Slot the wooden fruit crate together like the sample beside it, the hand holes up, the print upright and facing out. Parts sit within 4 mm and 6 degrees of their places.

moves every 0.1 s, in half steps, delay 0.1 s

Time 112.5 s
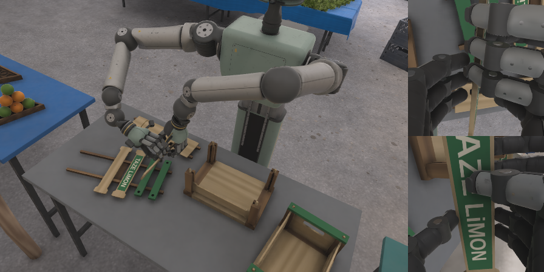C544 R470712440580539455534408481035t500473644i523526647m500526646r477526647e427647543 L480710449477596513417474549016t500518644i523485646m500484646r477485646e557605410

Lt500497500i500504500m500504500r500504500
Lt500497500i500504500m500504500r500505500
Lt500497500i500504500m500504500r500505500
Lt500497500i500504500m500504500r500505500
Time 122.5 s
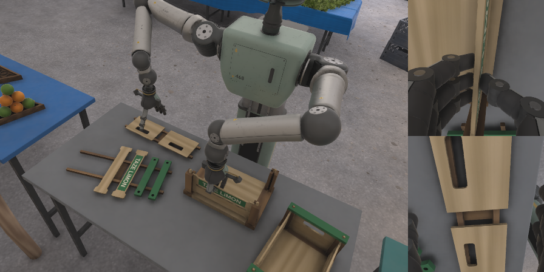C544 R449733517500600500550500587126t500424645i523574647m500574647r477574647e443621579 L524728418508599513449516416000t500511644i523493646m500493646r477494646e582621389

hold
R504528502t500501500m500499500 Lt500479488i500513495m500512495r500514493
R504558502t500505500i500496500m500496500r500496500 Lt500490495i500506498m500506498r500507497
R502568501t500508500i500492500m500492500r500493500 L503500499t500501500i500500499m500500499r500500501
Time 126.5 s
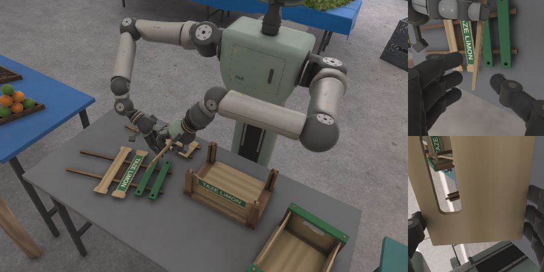C544 R476713455579543456465590525104t500437646i523558647m500558647r477559647e430642556 L480691435455585526575552459030t500525644i523477647m500477647r477477647e583627388

R505494494
R502498501
hold
hold
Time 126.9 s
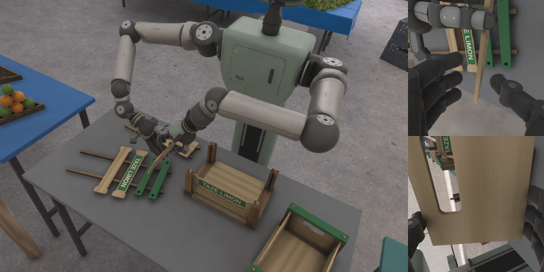C544 R477712452580540455465592519104t500437646i523558647m500558647r477559647e429643554 L480691436455585526574552458030t500525644i523477647m500477647r477477647e583627388

hold
R504498502498500499500
hold
R503500503500500500500
hold
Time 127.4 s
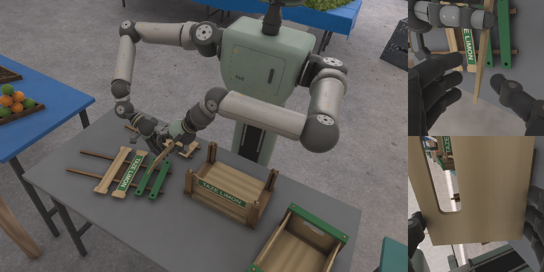C544 R477712452580539455466592519104t500437646i523558647m500558647r477559647e429643554 L481691436455585526574552458030t500525644i523477647m500477647r477477647e583627388

hold
hold
Re499496493 L494530513498502499500t500498501i500504500m500504500r500504500
L483560523497502497500t500496501i500505500m500505500r500505500
L479570523497502497500t500496500i500505500m500505500r500505500
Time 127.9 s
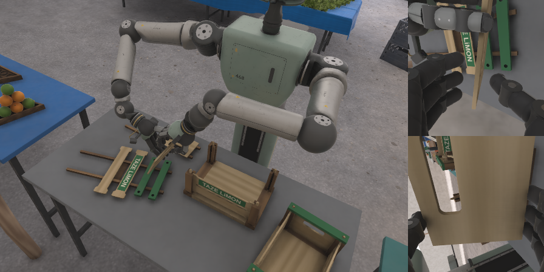C544 R477712452580539455466592519104t500437646i523558647m500558647r477559647e429643554 L479695437456586526574551457027t500524645i523479647m500479647r477478647e581627389

L481566518t500495500i500505500m500505500r500505500
L484552510497500501500t500494500i500505500m500505500r500505500
L490540508i500505500m500505500r500505500
L498520505t500495500i500506500m500506500r500505500
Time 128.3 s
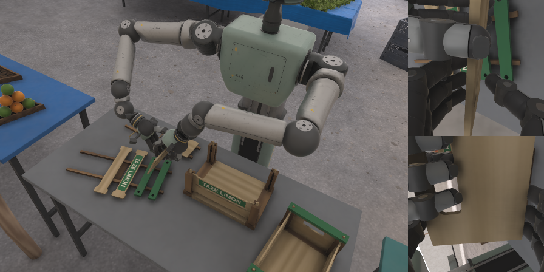C544 R477712452580539455466592519104t500437646i523558647m500558647r477559647e429642554 L475709441457587525575550456016t500519645i523485647m500485647r477484647e574635392

L501504503500500500500t500495500i500506500m500506500r500505500
L502498501t500495500i500506500m500506500r500505500
Lt500495500i500501500m500506500r500505500
Lt500495500m500501500r500505500
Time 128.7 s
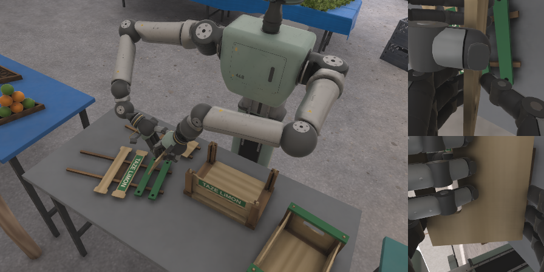C544 R477712452580539455466592519104t500437646i523558647m500558647r477559647e429642554 L474710441457587525575550456004t500513645i523490647m500491647r477490647e573637393

Lt500499500i500503499m500502499r500501500
Lt500489495i500509497m500508497r500505498
Lt500480489i500514494m500514494r500511494
Lt500474484i500517493m500517492r500514493
hold
Lt500474485i500516493r500514494
Li500516492
Lt500475485m500517492
hold
Rt500524502i500486501m500486501r500486501
R502494501t500508502i500495501m500495501r500495501 L504494502
R504492502t500499500i500501500m500501500r500501500 L504490502
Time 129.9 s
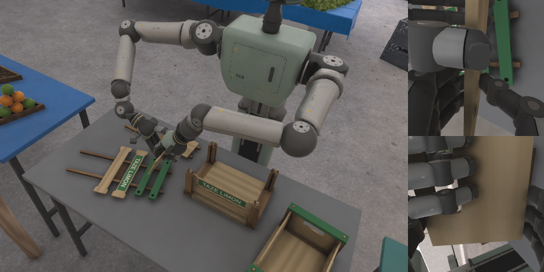C544 R477712452580539455466592519104t500437646i523558647m500559647r477559647e429642554 L474710441457587525575550456000t500510644i523492647m500493647r477493646e573637393

hold
R502496501i500501500m500501500r500501500
Rt500500501i500501500m500501500r500501500
R502498501t500498500i500503500m500503500r500503500
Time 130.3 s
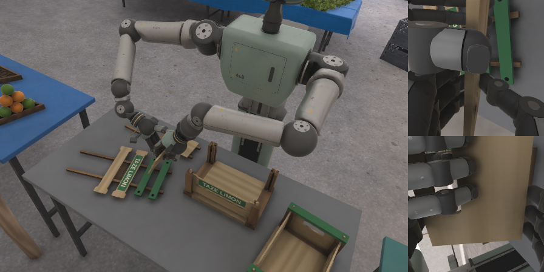C544 R477711452580539455466592519108t500434645i523560647m500560647r477560647e429642554 L474710441457587525575550456000t500510644i523492647m500493647r477493646e573636393

Rt500495500i500507500m500507500r500507500
R498496504t500492499i500510500m500510500r500510500
R475488517t500492499i500510500r500510500
R450476528502502505500i500507500m500506500
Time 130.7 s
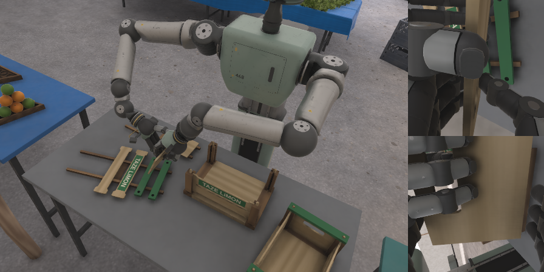C544 R477711452580539455466592519121t500429645i523567647m500568647r477568647e430642554 L474710441457587525575550456000t500510644i523493647m500493647r477493647e573636393

R443458520508512517500t500498500i500503500 L502498501
R451444502514522528500m500502500 L508496501
R468436479517526536500 L534492507496500494500
R483438466517526536500 L560484512493498486500e506470496
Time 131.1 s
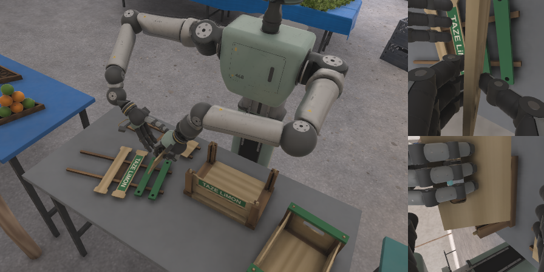C544 R465703456571551451457586528126t500424645i523574647m500574647r477574647e432634562 L474709441457587525575550456000t500510644i523493647m500493647r477493647e574636392

R488446464514522528500e501492498 L579476518489498480500e500452500
R490460474509514519500e493504486 L589472523486500474500
R495480487504506511500 L588470524485500471500
L581470524486498472500e486420516
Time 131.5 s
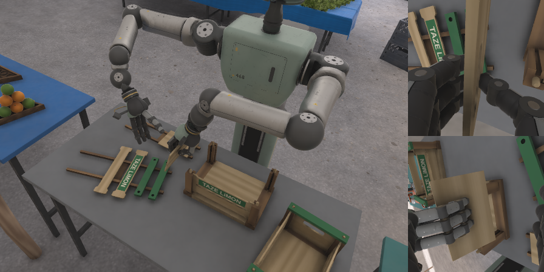C544 R461692449549569447446572544126t500424645i523574647m500574647r477574647e432631563 L490705444469594517581535453000t500510644i523493647m500493647r477493647e574627392

L572476520490498478500e491412520
L563484515492500483500e496430518
L548500511494500489500
L530512507
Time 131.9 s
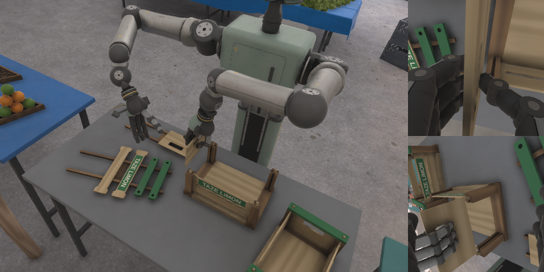C544 R460692448548570447445571544126t500424645i523574647m500574647r477574647e432631562 L506701448485599508586517452000t500510644i523493647m500493647r477493647e573611396

R503498499 L514510502499500497500
hold
hold
L503498503
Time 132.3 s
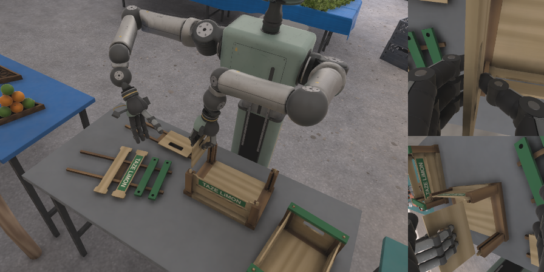C544 R460692448548570447445571544126t500424645i523574647m500574647r477574647e432631562 L510703448488599507586514452000t500510644i523493647m500493647r477493647e572611396

hold
hold
L505502504502504501500
L508506506503506499500
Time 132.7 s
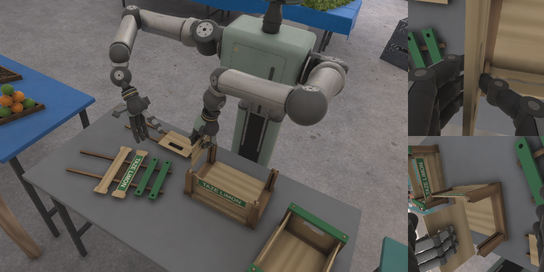C544 R460692448548570447445571544126t500424645i523574647m500574647r477574647e432631562 L510703448488599507586514452000t500510644i523493647m500493647r477493647e572611396

L507510503503504499500
L504512502503502499500
L503512499
L503510499503500499500i500515493r500515492
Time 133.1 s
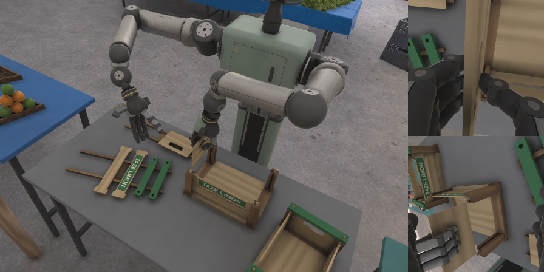C544 R460692448548570447445571544126t500424645i523574647m500574647r477574647e432631562 L511705449489599509585514449000t500510644i523493647m500493647r477493647e572613395

L502508501
L502506501503500499500
L502504501503500499500
L503504499503500497500
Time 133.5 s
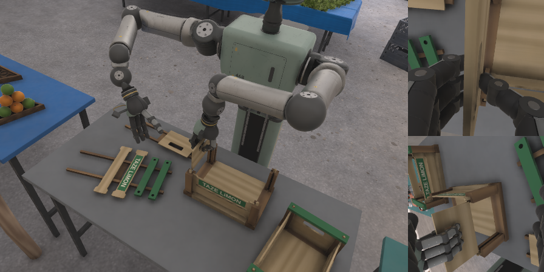C544 R460692448548570447445571544126t500424645i523574647m500574647r477574647e432631562 L511707449490599511585514449000t500510644i523493647m500493647r477493646e572615395

L503506499
L503506499503500499500
L501504498
L502502496499500502500
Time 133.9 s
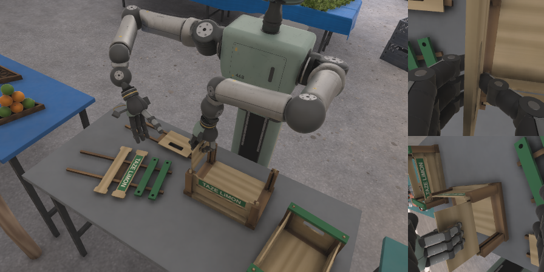C544 R460692448548570447445571544126t500424645i523574647m500574647r477574647e432631562 L510709449491599513585514450000t500510644i523492647m500493647r477493646e572616395

L504504500497500503500
L505506504494500504500
L506510507492500503500
L506510507491500505500
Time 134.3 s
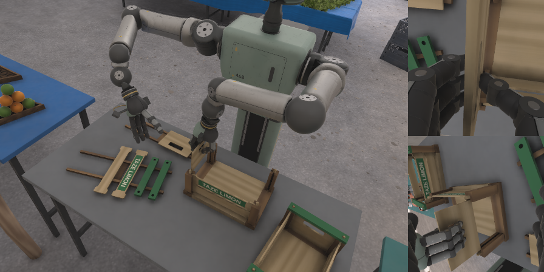C544 R460692448548570447445571544126t500424645i523574647m500574647r477574647e432631562 L510710449489599511585515449000t500510644i523492647m500493647r477493646e572616395

L505506504
hold
L503502499
hold
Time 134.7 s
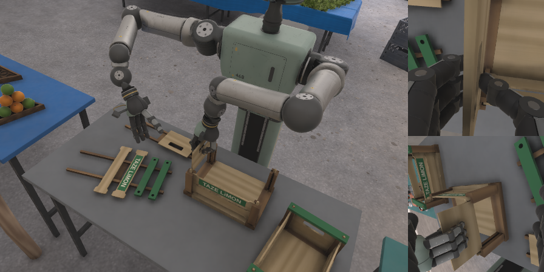C544 R460692448548570447445571544126t500424645i523574647m500574647r477574647e432631562 L511711449487599507585514449000t500510644i523493647m500493647r477493646e571617395

R499500502503502499500t500502500i500498500m500498500r500498500 L502504501
R489510506513514495500t500506500i500495500m500495500r500495500 L502522501
R475522506525526489500t500509500i500492500m500492500r500492500 L503542499t500475486m500517491r500514494
R466530507533534486500t500510500i500490500m500490500r500490500 L503554499
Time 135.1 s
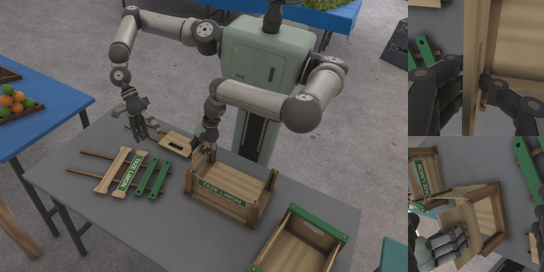C544 R459693449547571448448570549126t500427645i523571647m500571647r477571647e432632562 L511713449487599507585514449000t500510644i523493647m500493647r477493646e570618395

R465530508536540483500t500510500i500490500m500490500r500490500 L503558499e491534500
R467528509538546484500t500508500i500490500m500490500r500490500 L504558502e490534502
R472526509537548486500t500506500i500490500m500490500r500490500 L504558500e493536501
R473524507536548488500t500506500i500489500m500489500r500489500 L504556500
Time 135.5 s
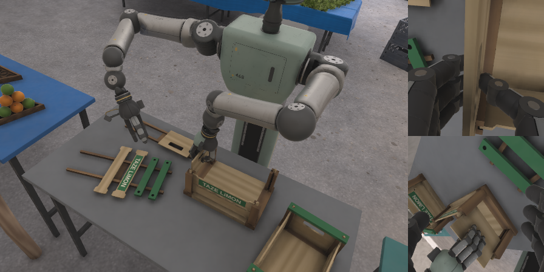C544 R451700450541579454476558578102t500439645i523559647m500559647r477559647e430634558 L511724449487599507585515449000t500510644i523493647m500493647r477493646e569625395

R473522505536548488500t500506500i500489500m500489500r500489500 L504554500
R472522505535550490500t500507500i500489500m500489500r500489500 L503546497
R473522505535550492500t500508500i500496500m500496500r500496500 L503536497
R475522506532552493500t500509500i500496500m500496500r500495500 L503520497
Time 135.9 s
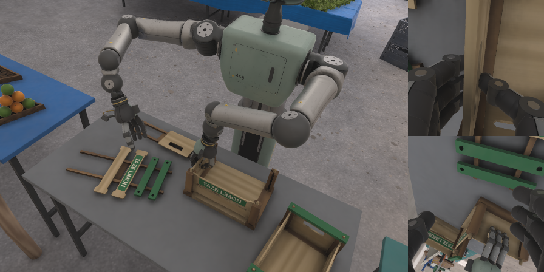C544 R444705452534586463513535593083t500445646i523546647m500545647r477545647e428638552 L511735449487599507585515449000t500510644i523493647m500493647r477493646e568632396

R475522506531554494500t500510500i500497500m500497500 L503510497
R475522506530554496500t500501500i500498500m500498500r500498500 Lt500475485i500516493m500516493
R473522505528556495500t500510499i500493499m500493499r500493499
R473522505528556497500t500500499i500499500m500499500r500499500e494504469
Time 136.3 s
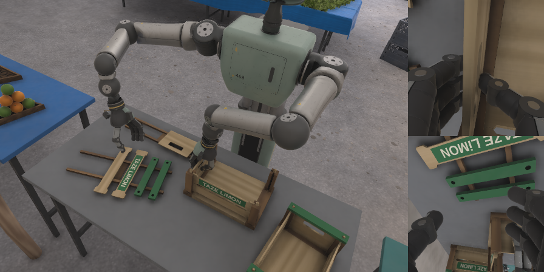C544 R438711453525593472551512585071t500453646i523542647m500542647r477541647e427641546 L511736449487599507584515449000t500510644i523493647m500493647r477493646e568633396

R473522505527556499500t500503499e494490471
R473522505523556502500t500501500m500502500e494488471
R473524505523558502500e494490469
R473524507523558504500e494484469
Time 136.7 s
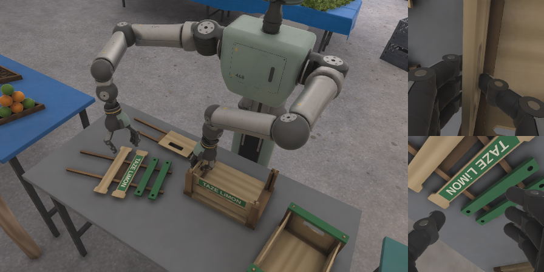C544 R431716455517597481582497557066t500456645i523540647m500540647r477540647e426641540 L511736449487599507585515449000t500510644i523492647m500493647r477493646e568633396

R471526506520558505500e493482466
R470528508519560506500e495486467
R468530507518558508500e496486465
R468532507516554509500e497492463
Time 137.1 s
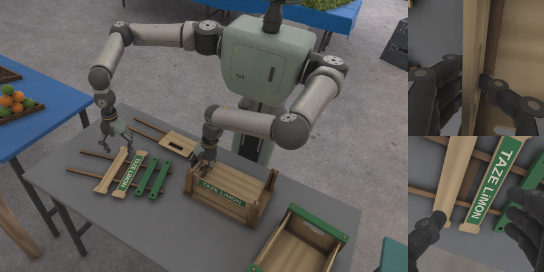C544 R424722456508599491599493515065t500458645i523540647m500540647r477540647e425637534 L511736449487599507585515449000t500510644i523492647m500493647r477493646e568633396

R473532507512548508500e498500471
R481536507508536506500e499506473
R490534502505520504500
R497520501
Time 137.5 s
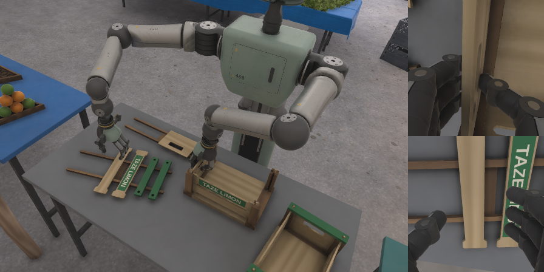C544 R418729458502600499598498482065t500458645i523540647m500540647r477540647e424637527 L511736449487599507584515449000t500510644i523492647m500493647r477493646e568633396

hold
hold
hold
hold
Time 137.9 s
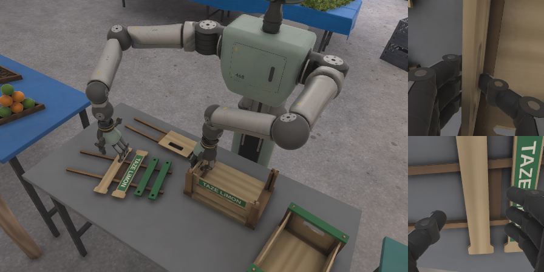C544 R417733458500600500597500476065t500458645i523540647m500540647r477540647e424637526 L511736449487599507584515449000t500510644i523492647m500493647r477493646e568633396

hold
R503496499
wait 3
L502498501500500500500
hold
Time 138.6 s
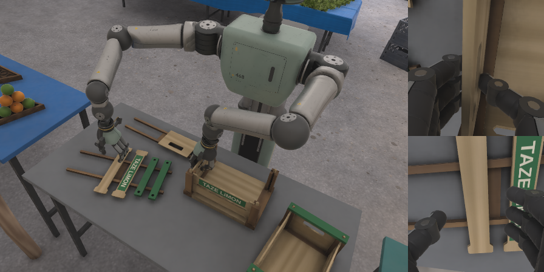C544 R417733458500600500597500477065t500458645i523540647m500540647r477540647e424637526 L511736449487599507584515449000t500510644i523492647m500493647r477493646e568633396

hold
hold
L504498502
hold
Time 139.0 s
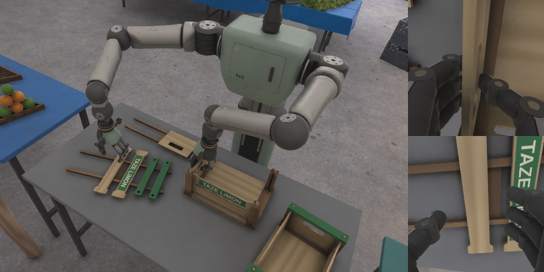C544 R417733458500600500597500477065t500458645i523540647m500540647r477540647e424637527 L511736449487599508585515449000t500510644i523492647m500493647r477493647e568633396

hold
hold
hold
R503528499t500503500i500497500m500496500r500496500 Lt500487494i500508497m500508497r500507497
R504558495t500507500i500493500m500493500r500493500 Lt500501500i500501500m500501500r500501500
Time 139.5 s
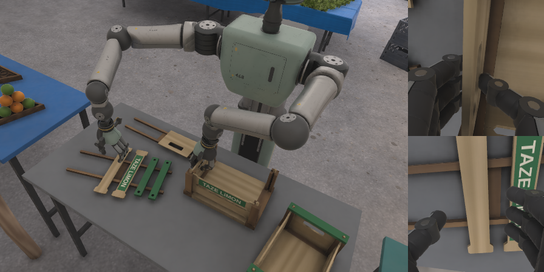C544 R417733458500600500597500477065t500458645i523540647m500540647r477540647e424637527 L511736449487599507585515449000t500510644i523492647m500492647r477493647e568633396

R504568495t500510500i500490500m500490500r500490500 Li500499500m500499500r500499500
R503562499t500512500i500489500m500489500r500489500
R502552501t500512500i500488500m500489500r500488500 Lt500500499i500499499m500499499r500499499
R504538502t500511500i500494500m500490500r500494500 Li500499500m500499500r500499500
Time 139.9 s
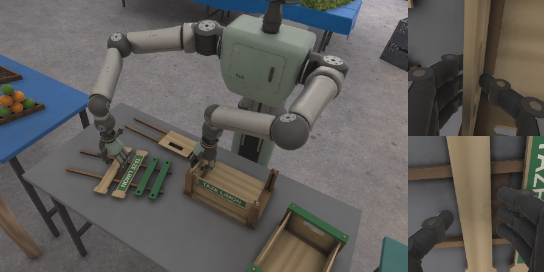C544 R417748457501600500597499477044t500468645i523530647m500529647r477529647e425643523 L511736449487599508585515449004t500512644i523491647m500491647r477491647e568633396

R504520502t500506500i500494500m500495500r500494500 Lt500504500i500495500m500495500r500495500
R504506502t500506498i500496499m500498499r500496499 L502496501t500510500i500491500m500490500r500491500
Rt500518494i500491497m500493498r500491497 L502478501t500513501i500489500m500488500r500489500
Rt500528489i500486495m500487496r500486495 L502454501i500491500r500490500
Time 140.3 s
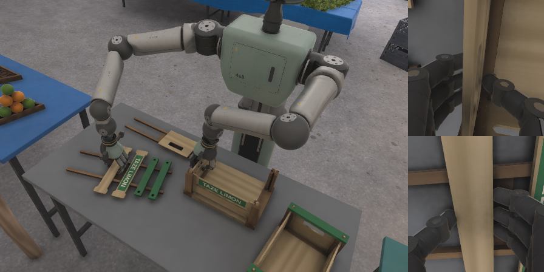C544 R417752457500600500597500477037t500471646i523525647m500525647r477525647e425645522 L511735450487599507585515449016t500518644i523484647m500484647r477485647e567633396

Rt500530487i500485495m500486495r500484495 L500430500t500505500r500494500
Rm500485496 L502416501m500498499
Rt500529488 L504414502e512440499
Ri500484496 L504424502
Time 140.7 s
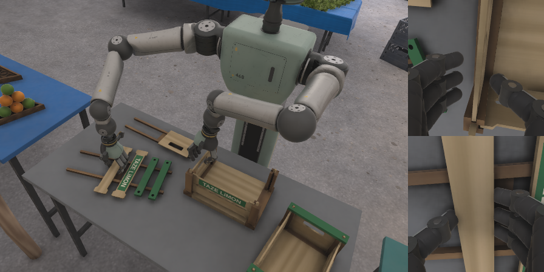C544 R417752457501600500597499477035t500472645i523525646m500525646r477525646e425645522 L511720449487599507585515449029t500525645i523478647m500478647r477477647e569625395

L502454501
hold
hold
hold
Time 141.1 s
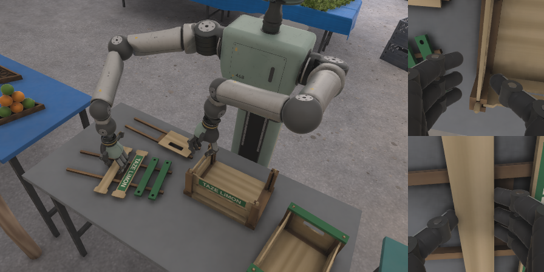C544 R417752457501600500597499477035t500472645i523525647m500525646r477525646e425645522 L511712449487599507585515449030t500525644i523477647m500477646r477477647e571617395

L510490483499520502500
L517478462496540505500
L521474453495554506500
L523474453493560506500
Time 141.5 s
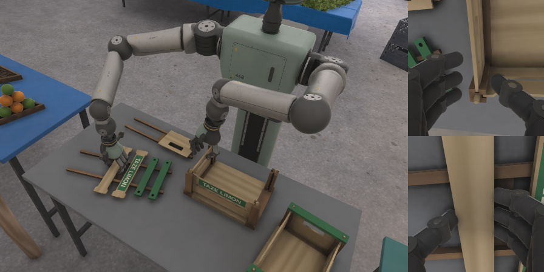C544 R417752457501600500597499477035t500472645i523525647m500525646r477525646e425645522 L513709444487599508572515433030t500525644i523477647m500477646r477477647e575615393

L521474454493562506500
L519474458493564506500e542470490
L518478460493564506500e538472493
R502494501 L517478462492564507500e541476492
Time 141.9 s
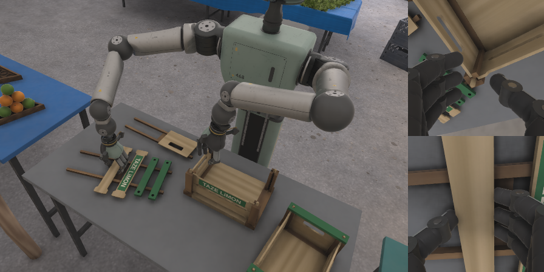C544 R417752457501600500597499477035t500472645i523525647m500525646r477525646e425645522 L517704434487599510533514407030t500525644i523477647m500477646r477477647e586609390

R502470501 L517478462494564508500e539478496
R508442497498496499500 L517478464494564508500
R532430482493484497500 L517480466491564509500
R558430465485468493500 L519480467491564509500
